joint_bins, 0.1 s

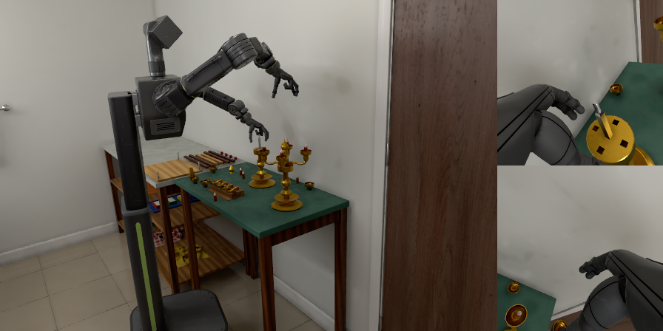R joints 127 32 -113 100 -94 68 -110, 562 -93 482, 0 0 -100, 100 0 0, 81, tips 13 -11 103, 20 89 104, 5 90 105, -8 34 56, -18 33 50. L joints 90 61 -113 106 72 -26 44, 530 196 231, -7 -32 -94, -96 28 -3, 61, tips 12 -2 105, 20 -76 106, 5 -77 105, -9 -34 55, -18 -33 50. Torso joints 860. Base. Camera -88 -1663 695, 27 92 -29, 95 -30 -6

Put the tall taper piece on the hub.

128 128 128 128 128 128 128 255 128 128 128 128 128 128 128 128 128 128 128 128 128 128 128 131 142 130 139 115 121 131 190 128 126 128 128 128 128 128 128 128 128 128 128 128 128 128 128 128 128 128
